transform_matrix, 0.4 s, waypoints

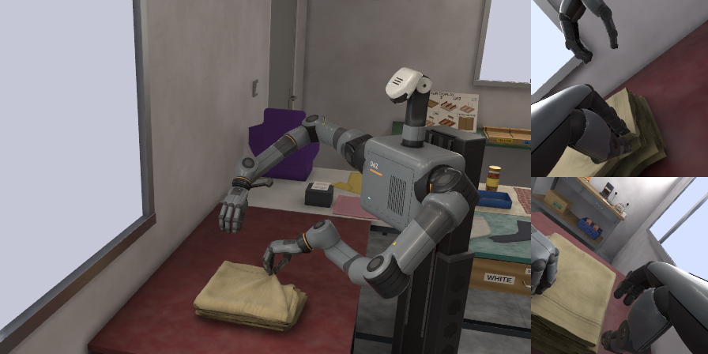R 483 -313 186, 18 17 -97, 67 70 24, 50, tips 17 14 123, 27 80 125, 6 80 125, -16 80 121. L 401 -200 75, 27 -19 -94, -77 54 -33, 0, tips 17 -35 124, 24 -51 125, 6 -52 126, -13 -48 121. Base. Camera 1131 1182 911, -43 -85 -32, -90 44 3
right matrix: -0.723 0.669 0.175 0.483 0.691 0.703 0.167 -0.313 -0.012 0.242 -0.970 0.186; gripper: 0.050; thumb: 0.017 0.014 0.123; index: 0.027 0.080 0.125; middle: 0.006 0.080 0.125; ring: -0.016 0.080 0.121
left matrix: -0.572 -0.774 0.272 0.401 -0.820 0.539 -0.192 -0.200 0.002 -0.333 -0.943 0.075; gripper: 0.000; thumb: 0.017 -0.035 0.124; index: 0.024 -0.051 0.125; middle: 0.006 -0.052 0.126; ring: -0.013 -0.048 0.121
base: 0.000 0.000 0.000

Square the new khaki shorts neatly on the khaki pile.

right matrix: -0.722 0.671 0.166 0.483 0.691 0.704 0.162 -0.313 -0.008 0.232 -0.973 0.186; index: 0.027 0.081 0.125; middle: 0.006 0.079 0.124
left matrix: -0.572 -0.751 0.330 0.399 -0.820 0.524 -0.231 -0.198 0.001 -0.403 -0.915 0.074; thumb: 0.018 -0.050 0.120; index: 0.023 -0.041 0.121; middle: 0.006 -0.047 0.123; ring: -0.012 -0.047 0.121
base: 0.000 0.000 -0.001
